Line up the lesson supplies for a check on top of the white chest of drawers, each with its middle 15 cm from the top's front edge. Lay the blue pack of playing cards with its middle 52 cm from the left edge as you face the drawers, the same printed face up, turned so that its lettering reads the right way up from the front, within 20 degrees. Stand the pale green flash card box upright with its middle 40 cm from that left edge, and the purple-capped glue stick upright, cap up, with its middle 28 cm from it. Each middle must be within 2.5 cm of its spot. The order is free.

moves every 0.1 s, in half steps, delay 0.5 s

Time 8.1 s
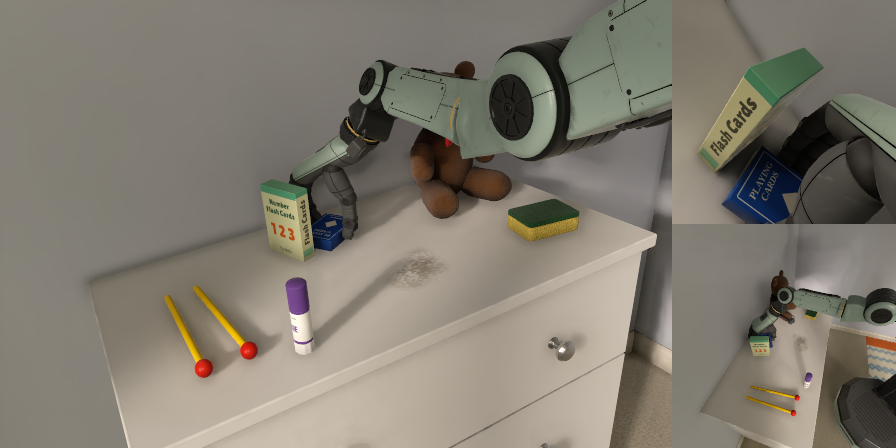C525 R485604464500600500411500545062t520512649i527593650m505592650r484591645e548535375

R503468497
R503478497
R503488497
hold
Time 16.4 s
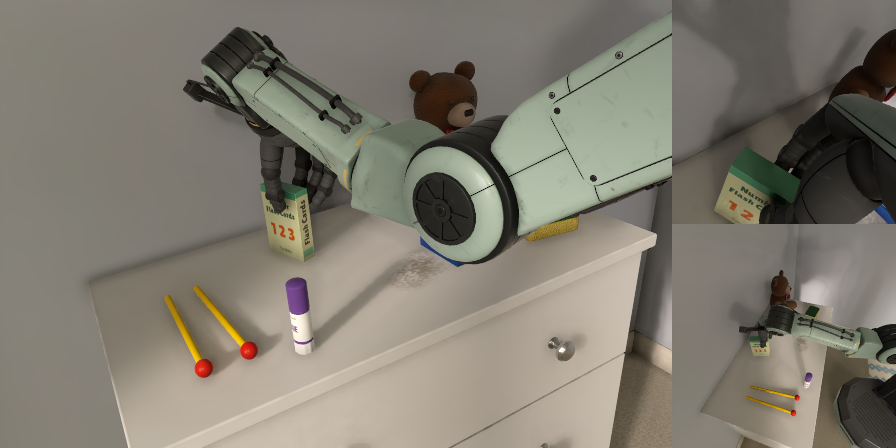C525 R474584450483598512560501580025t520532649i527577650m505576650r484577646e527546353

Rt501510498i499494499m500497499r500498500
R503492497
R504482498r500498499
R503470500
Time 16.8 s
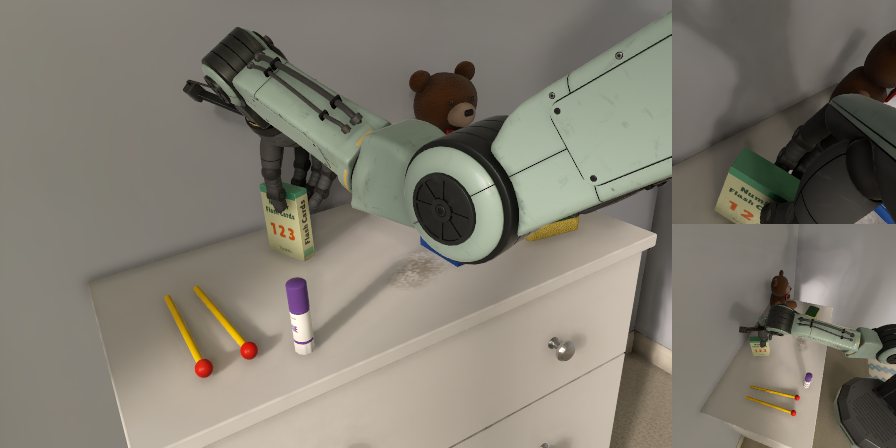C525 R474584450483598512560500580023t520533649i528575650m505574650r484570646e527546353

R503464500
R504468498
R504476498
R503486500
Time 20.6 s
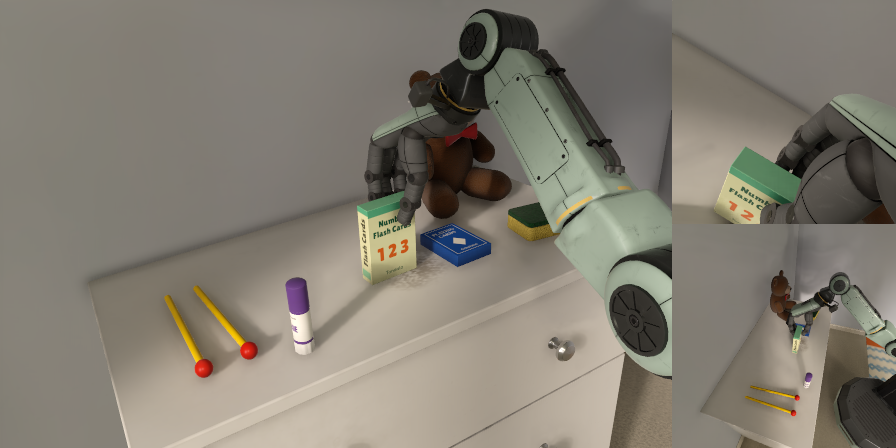C525 R512584432483598488445500584026t519531649i527576650m505576650r484570646e566571344

R470486455504502495500t501489500i500510500m500511500r500513500
R455498433504502493500i500508500m500508500r500513500
R445498420505504491500t500497500
R441500416506506490500
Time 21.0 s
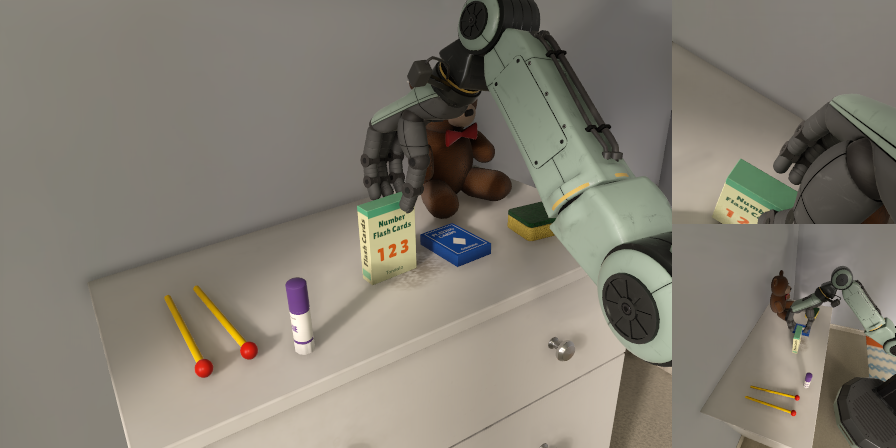C525 R512577432483598489445500584044t519524649i527587650m505587650r484582646e566570346

R441502416506504490500
R441502416504504490500
R442500417504504490500
R447500424505504491500
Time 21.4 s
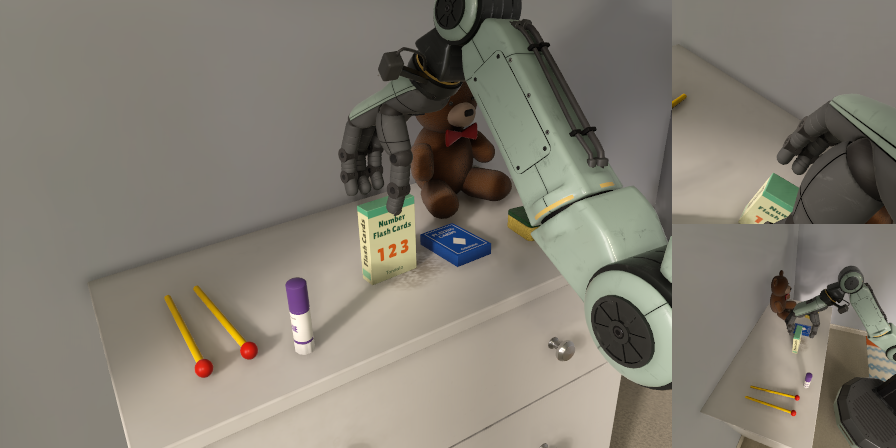C525 R504573421487599492447500585068t520512649i527599650m505599650r484598646e561571342

R455502436504502493500
R470508455501502496500
R484514475500500497500
R495510490
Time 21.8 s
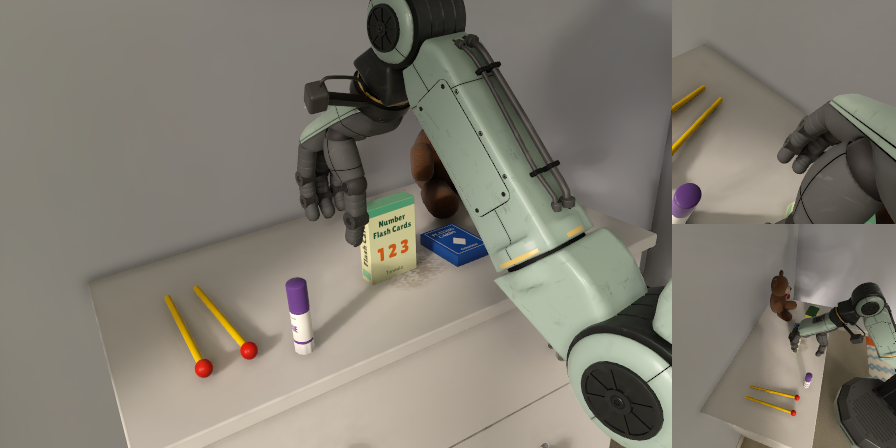C525 R491573402494600497451500587068t519512649i527599650m505600650r484600646e554575331

R500504497
hold
hold
hold
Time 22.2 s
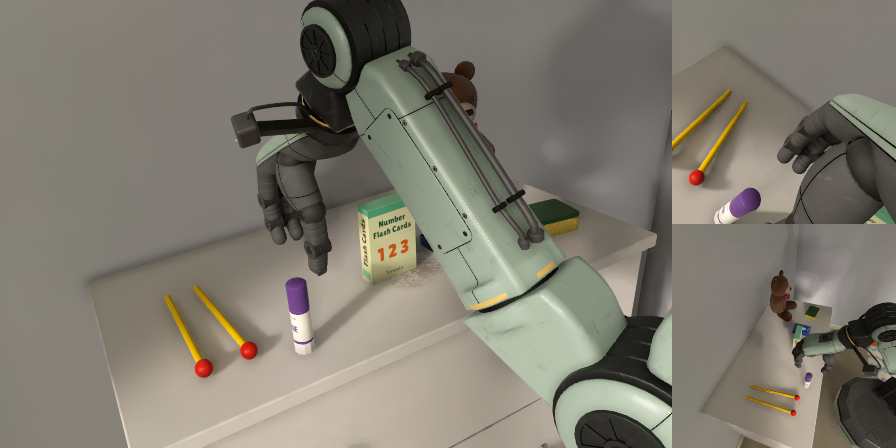C525 R482574390499600500453499588068t519512649i527599650m505600650r484600646e549576323

hold
hold
R502500501
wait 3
R500506500t500505500i500498500m500496500r500496500
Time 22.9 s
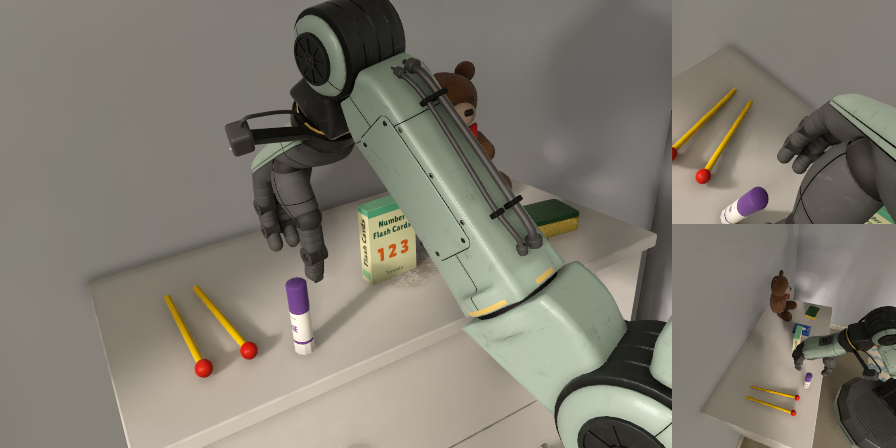C525 R481575389500600500452500588068t519512649i527599650m505600650r484600646e549576322

R498512499t500508500i500494500m500493500r500493500
R497520497t500511500i500491500m500490500r500490500
R497530497500502500500t500511500i500490500m500489500r500490500
R500540497t500510500i500489500m500489500r500489500
R501544498t500510500i500489500m500489500r500489500
R503538500t500510500i500489500m500490500r500489500
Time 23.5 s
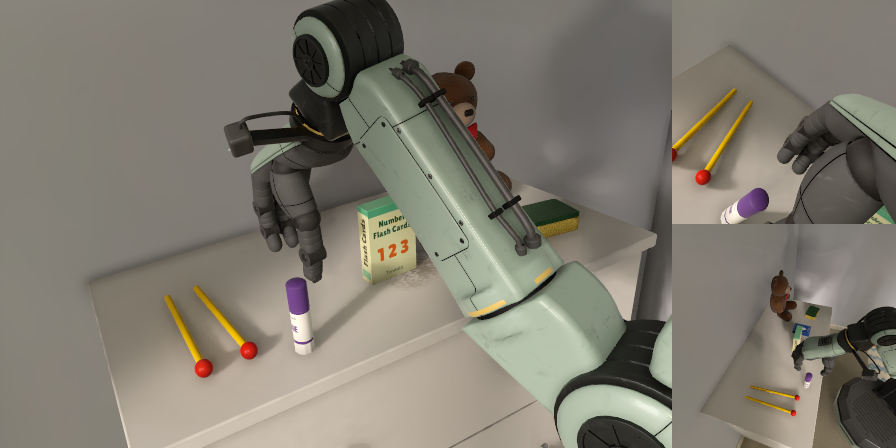C525 R481576389500600500452500588064t519515649i527598650m505597650r484598646e548576322

R503530500t500511500i500489500m500490500r500490500
R503520500t500510499i500492499r500494500
R503512500t500500499i500497499m500494499r500494500
Rt501504498i500495498m500500499r500494500
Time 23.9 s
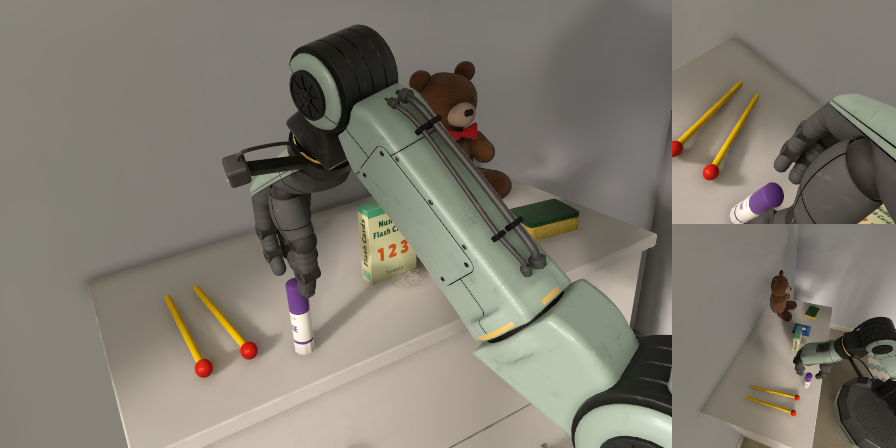C525 R480583389500600500453500588037t519528649i527585651m505583650r484584646e551578320

Rt501508497i500494498m501500499
Rt501511497i500494498
Rt501510498m500499500
hold
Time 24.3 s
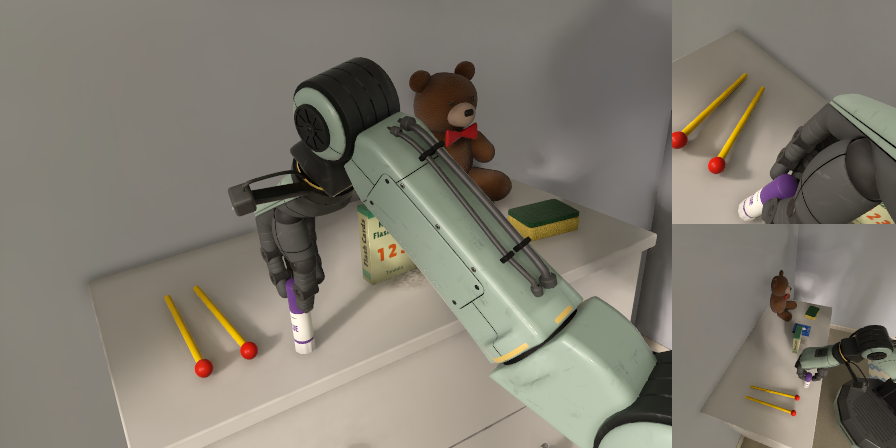C525 R480588389500600500453500588018t519537649i527575651m505573650r484573646e553580317

R503494500m500498499
R502486501
R500472500
R501464498
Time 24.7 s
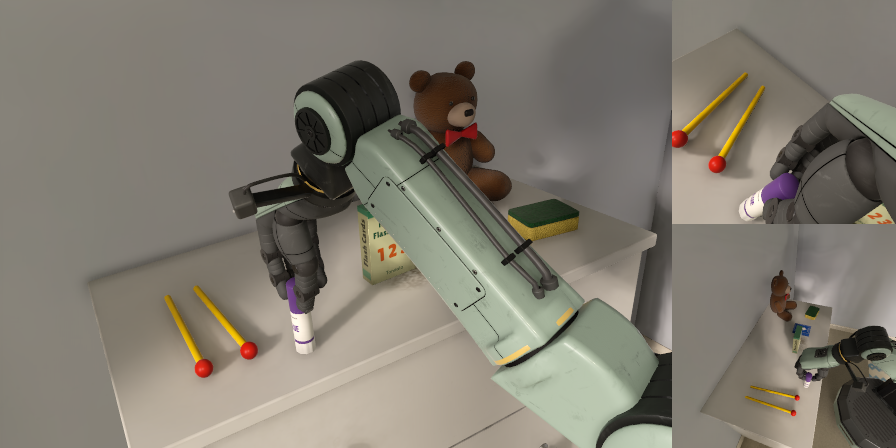C525 R480589389500600500453500588017t519538648i528574650m506573650r484568646e554580317

R503468500
R503478500
R503488500
hold
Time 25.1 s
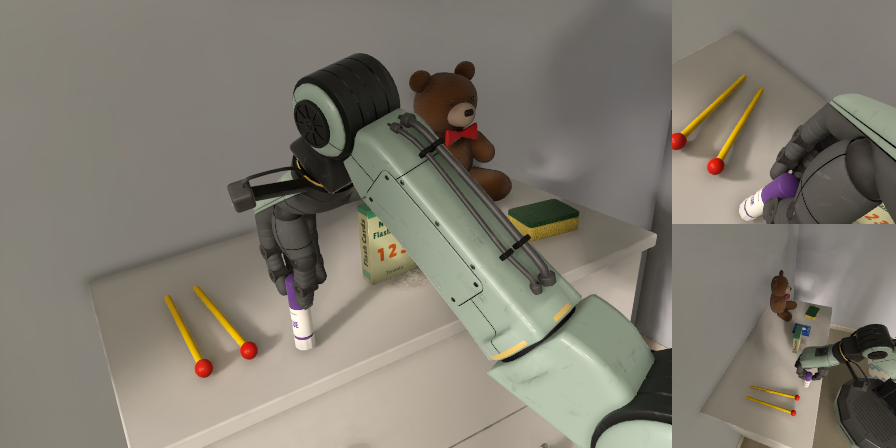C525 R480586389500600500453500588017t519538648i528575650m505573649r484568646e553579318

hold
hold
R504502514
R505500528
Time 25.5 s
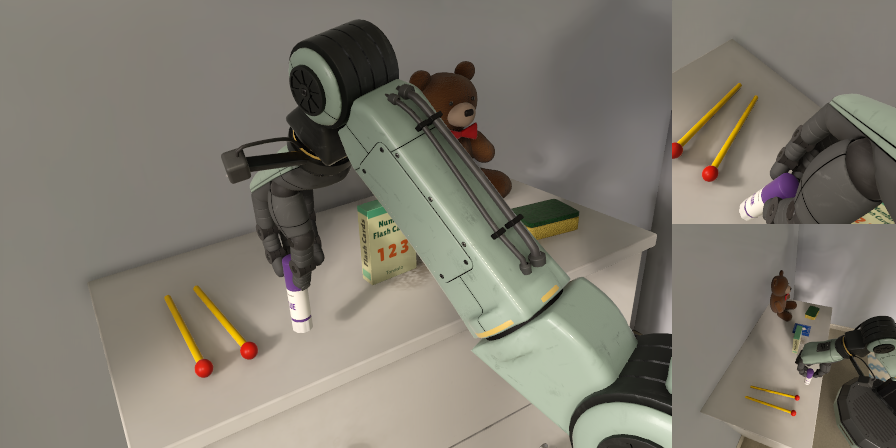C525 R480580389500600500453500588017t519538648i528575650m505573649r484568646e550578320

R508500552
R512502572
R512502583500498500500
R512504583t503509498i499493499
R511514569
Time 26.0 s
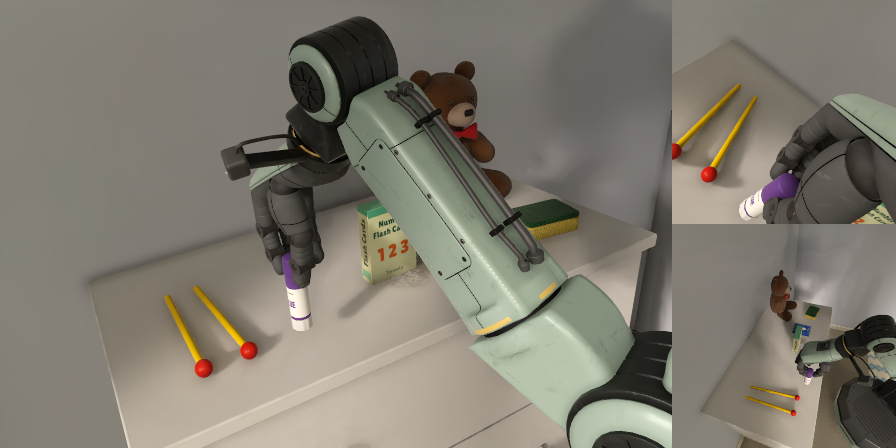C525 R480580390500600500453500588017t519538648i528575650m505573649r484568646e550577321

R507526549
R505532528
R504532511
R503524503
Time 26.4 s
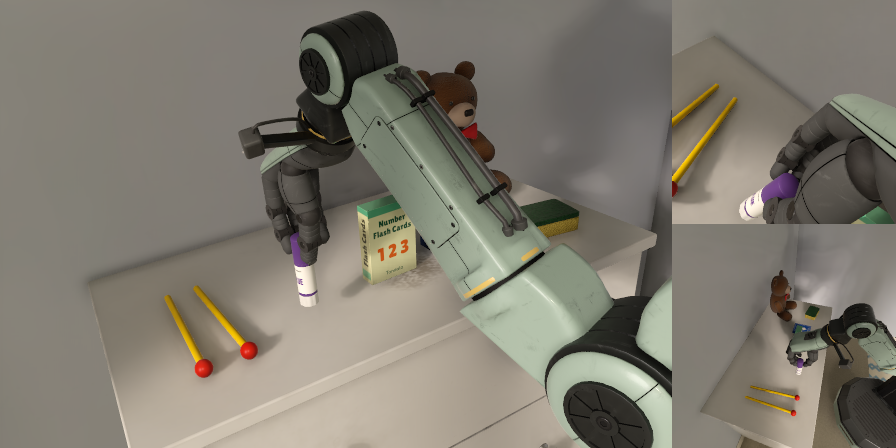C525 R482580404500600499452501588017t519538648i528575650m505573649r484568646e548574329

R503514500
R503506500
hold
hold
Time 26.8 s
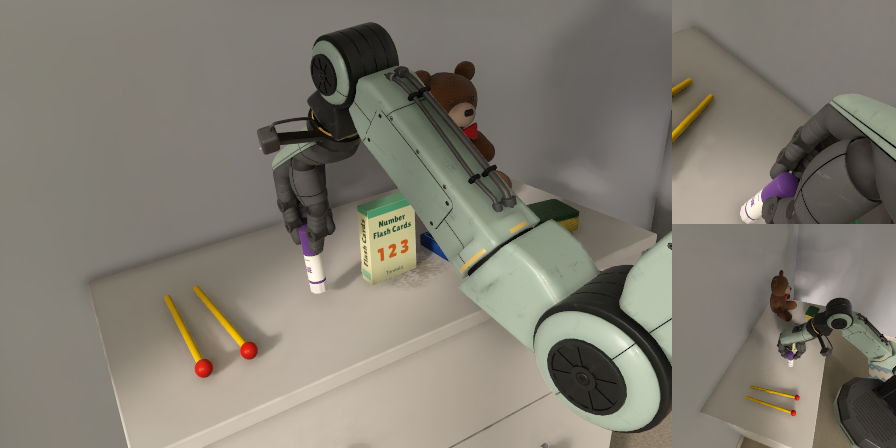C525 R483585416500600499452501588017t520538649i527575651m505573649r484568646e549572334

R501506498t500504499i500496499m500499500
Rt500501500i500499500m500499500
Rt500499500i500501500m500501500r500501500
hold
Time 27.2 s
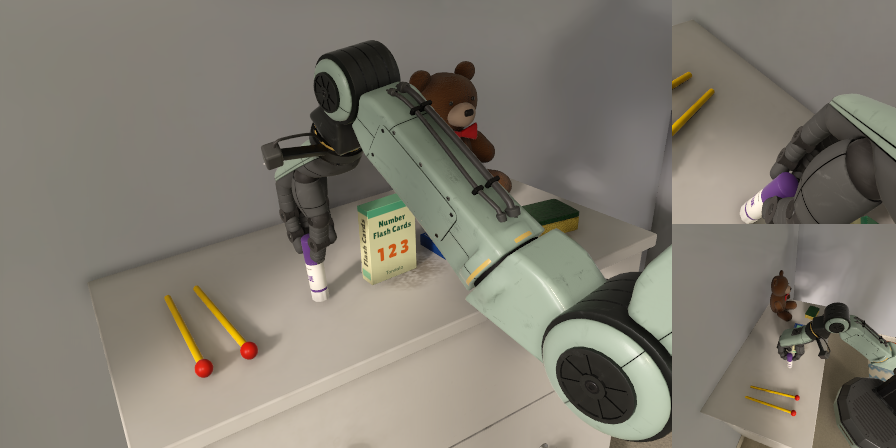C525 R483588417500600500452500588017t520538649i527575651m505573649r484568646e550573333

R503502500t500499500i500501500m500502500r500502500
R503496500i500502500m500502500r500502500
R503486500t500495500i500505500m500505500r500505500
R503472500t500492500i500508499m500508500r500510500
R503450497t500490500i500509499m500511500r500512500
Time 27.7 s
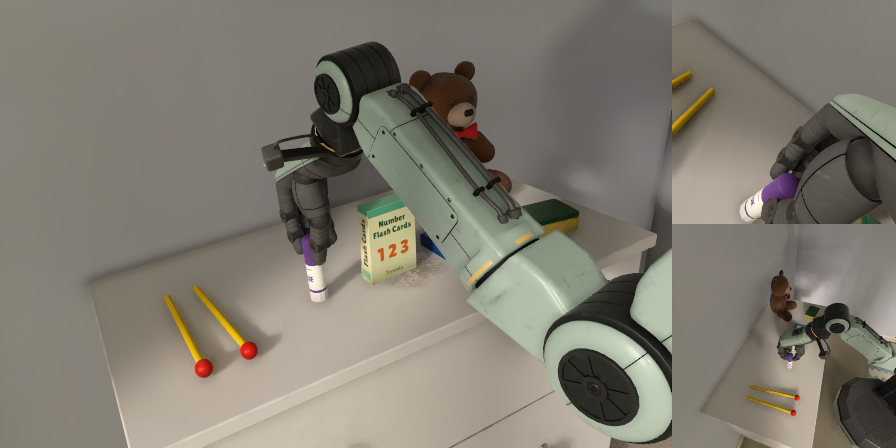C525 R483589416500600500452500588020t520536649i527576651m505573649r484568646e550573333

R508430491t500490500i500509499m500511500r500516500
R520416477t500489500i500510500m500511500r500515500
R533416462t500489500i500510500m500511500r500513500
R541430451500500500500t500489500i500510500m500511500r500512500
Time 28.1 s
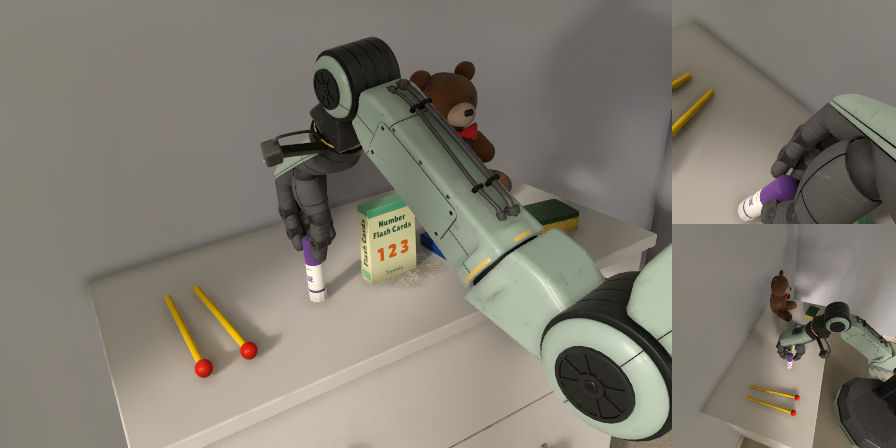C525 R483587416500600500452500588027t520533649i527580651m505578649r484572646e550573333

R543450448t500492500i500508500m500508500r500510500
R536474459m500505500
R523492477
R511502491
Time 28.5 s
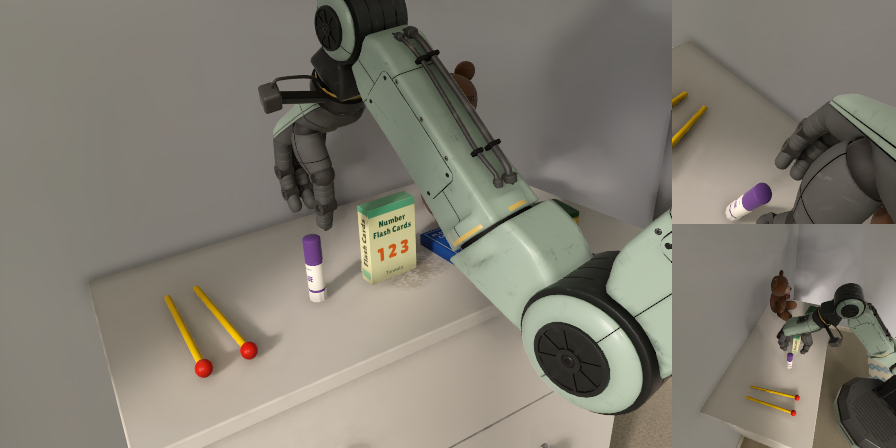C525 R486571413500600500452500588053t520520649i527592650m505592650r484592646e547570337

R503502497
hold
hold
hold
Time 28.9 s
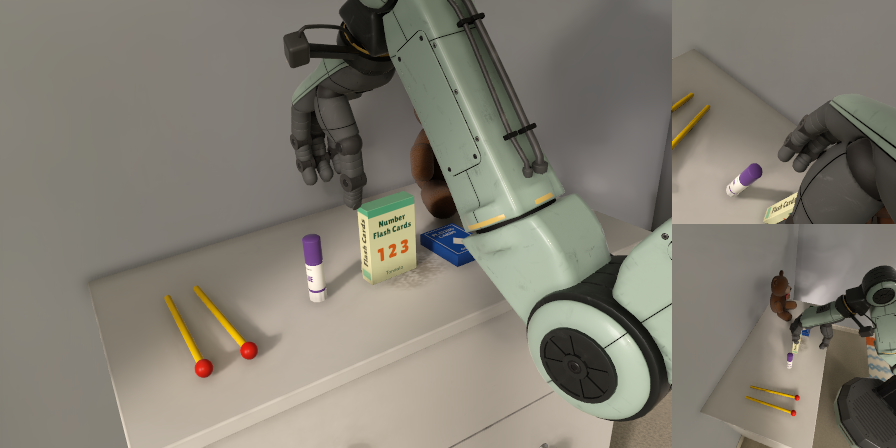C525 R493561403499600501452499588072t520511649i527602650m505602650r484603646e548571336

hold
hold
hold
hold
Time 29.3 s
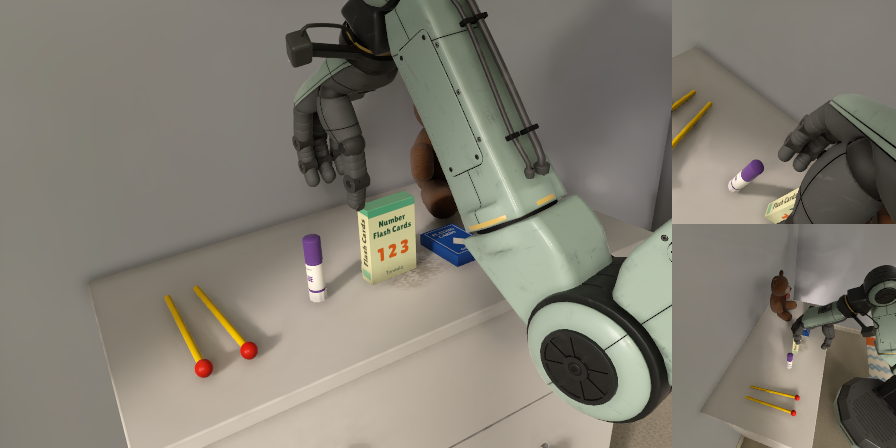C525 R494561403500600500452500588073t520511649i527602650m505602650r484603646e548571336

hold
hold
hold
hold
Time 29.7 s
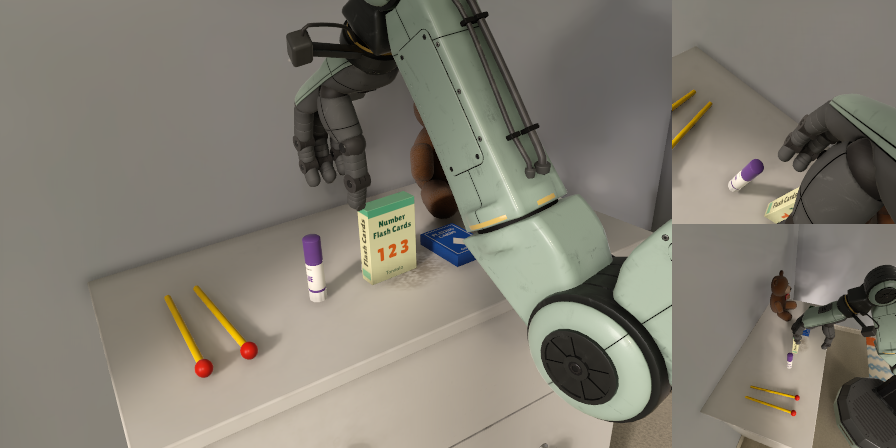C525 R494561402500600500452500588073t520511649i527602650m505602650r484603646e548571336

hold
hold
hold
hold
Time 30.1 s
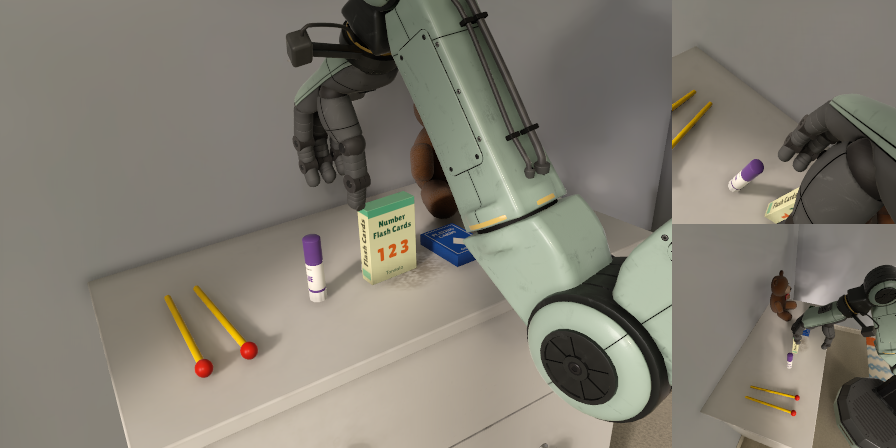C525 R494561402500600500452500588073t520511649i527602650m505602650r484603646e548571336

done
